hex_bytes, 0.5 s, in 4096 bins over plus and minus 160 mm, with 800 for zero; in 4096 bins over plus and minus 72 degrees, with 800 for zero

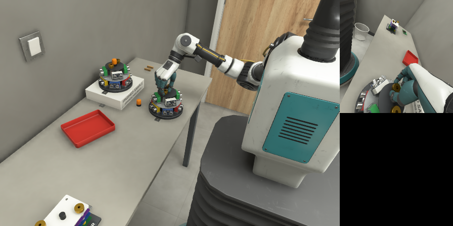R 29 615 920, 0 100 -1, -69 0 -72, 11, tips 15 28 124, 15 65 125, 7 43 74, -10 40 66, -22 39 60. Base. Camera 737, 5 63 78, 100 -7 0

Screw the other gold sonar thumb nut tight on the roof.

7FA81B7FD80B7FDA24FFF8128CE7C982073D7C38018017C18017FF7C48058037D0800800800
